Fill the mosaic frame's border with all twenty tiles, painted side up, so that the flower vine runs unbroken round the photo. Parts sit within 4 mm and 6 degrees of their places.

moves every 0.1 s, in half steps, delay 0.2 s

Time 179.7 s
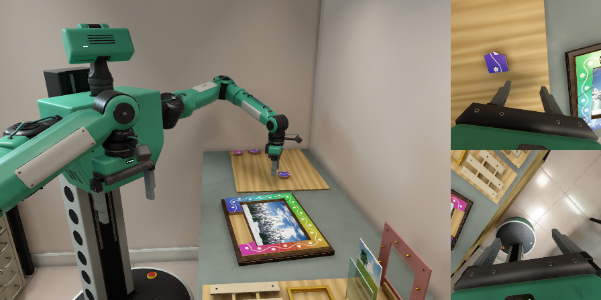C520 R449593402500600499440499420110e381578354 L557648575500600500479499402063e495566639

L533524547501474497500
L516522524501486497500
L504510509
L498500501
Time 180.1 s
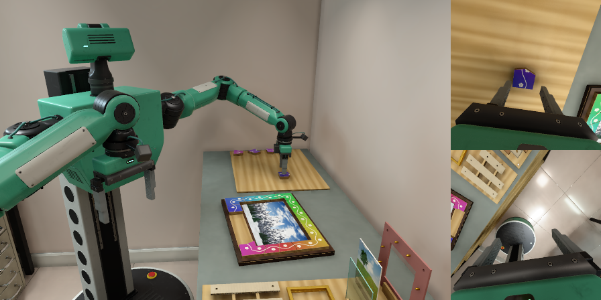C520 R449593402500600499440499420110e381578354 L565654586500600500500500400063e495566639

hold
hold
hold
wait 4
L497508499
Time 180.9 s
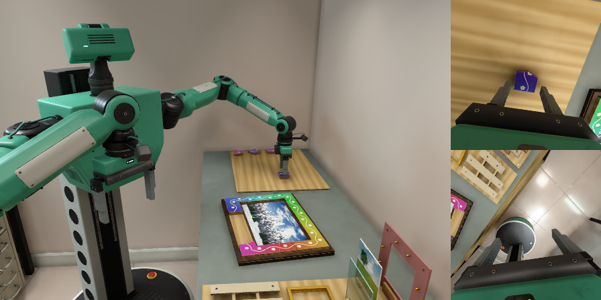C520 R449593402500600499440499420110e381577354 L565654586500600500500500400063e495566639

L497518499
L497524499
L497520499
L498512501
L498502501500500500500
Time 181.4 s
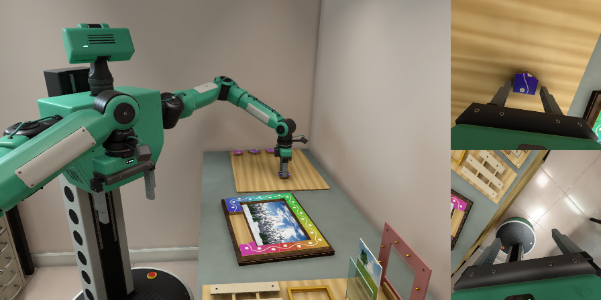C520 R449593402500600499440499420110e381577354 L565658586500600500500500400063e497567639

hold
L497496499500500500477
hold
hold
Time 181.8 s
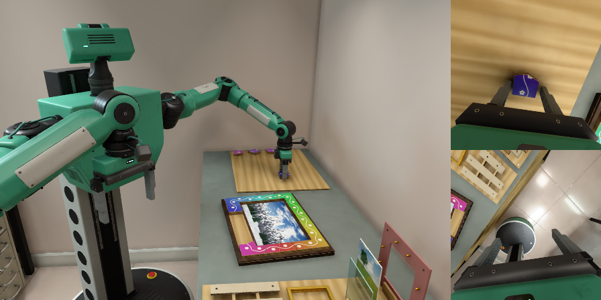C520 R449593402500600499440499420110e381577354 L565659586500600500500500400063e497567638

hold
L498498501
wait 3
L497482499
L497466497500502500500
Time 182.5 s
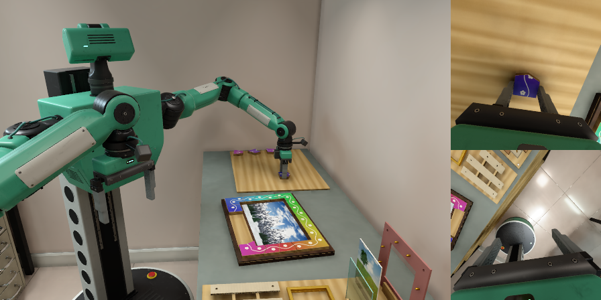C520 R449593402500600499440499420110e381577354 L565659586500600500500500400050e497567638

L491458489500506500500
L483460475500510500500
L469466452500522500500
L455472430500532500500
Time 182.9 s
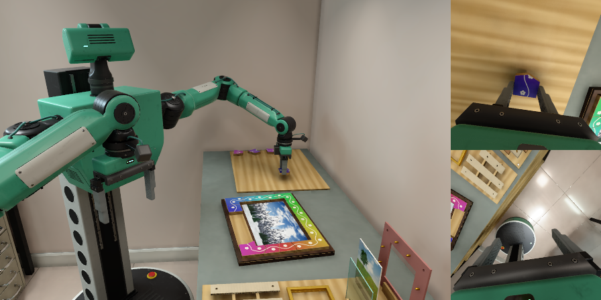C520 R449593402500600499440499420110e381577354 L564652584500600500496500400050e495566639

L441482412500542500500
L434488400500546500500
L432494394498548501500
L432496394498548501500
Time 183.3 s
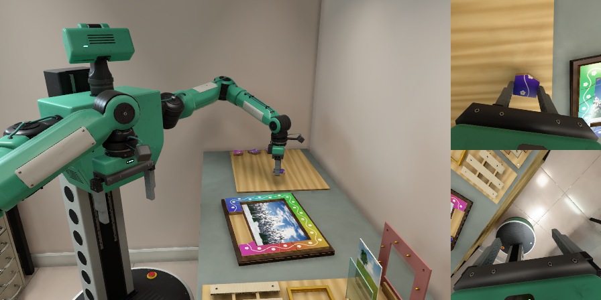C520 R449593402500600499440499420110e381577354 L553648567500600500469500405050e498568638

L432498394501548502500
L432498394500550500500
L432500394500550500500
L430498395498548501500
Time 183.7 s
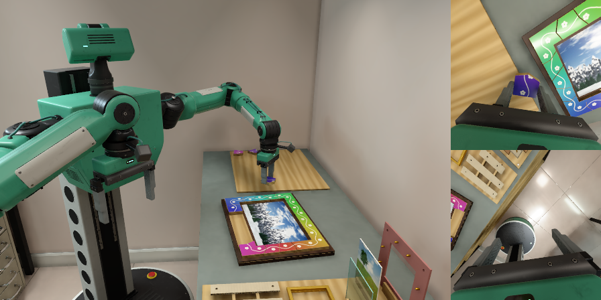C520 R449593402500600499440499420110e381577354 L539648545500600500438500422050e508576631

L430498395498548501500e566556425
L432500394500548500500e570556412
L432502394500548500500
L433506396501548502500
